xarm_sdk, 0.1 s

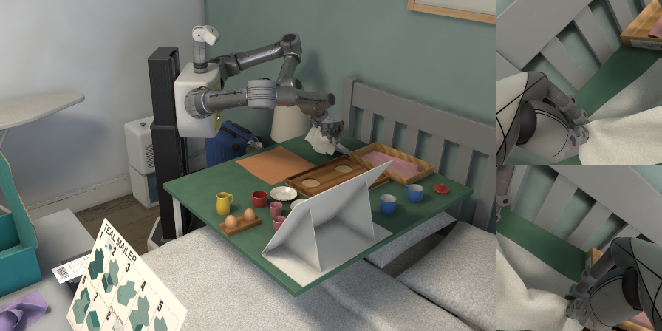R 651 -161 83, 10 5 -99, 87 48 11, 0, tips 17 43 134, 26 54 136, 9 53 136, -11 51 132. L 584 -9 81, 6 2 -100, -91 -40 -6, 0, tips 20 -56 129, 27 -66 137, 5 -58 134, -11 -56 131. Base. Camera 449 -2114 978, -8 88 -47, 100 8 -1
right.set_servo_cartesian([651.2, -161.3, 82.6, 173.5, 0.3, 118.5])
right.set_gripper_position(0)
right.move_thumb(17.4, 43.2, 133.9)
right.move_index(25.7, 53.6, 135.6)
right.move_middle(8.9, 53.3, 136.0)
right.move_ring(-11.4, 50.9, 131.7)
left.set_servo_cartesian([584.2, -9.0, 81.4, -176.4, -0.4, -66.4])
left.set_gripper_position(0)
left.move_thumb(19.9, -56.1, 129.4)
left.move_index(26.7, -65.7, 136.9)
left.move_middle(5.5, -58.4, 133.5)
left.move_ring(-11.1, -55.6, 131.3)
base.move(0.0, 0.0, 0.0)

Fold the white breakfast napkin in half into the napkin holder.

right.set_servo_cartesian([659.4, -162.9, 104.7, 169.0, 0.3, 117.5])
right.set_gripper_position(3)
right.move_thumb(22.4, 82.1, 112.7)
right.move_index(18.5, 30.4, 123.8)
right.move_middle(4.8, 39.5, 128.3)
right.move_ring(-11.4, 50.8, 131.6)
left.set_servo_cartesian([586.6, -11.5, 104.5, -173.9, 0.0, -66.9])
left.move_thumb(21.9, -79.9, 115.2)
left.move_index(20.8, -38.0, 124.3)
left.move_middle(5.6, -51.0, 129.5)
left.move_ring(-11.1, -55.5, 131.3)
base.move(0.1, 0.0, 0.0)
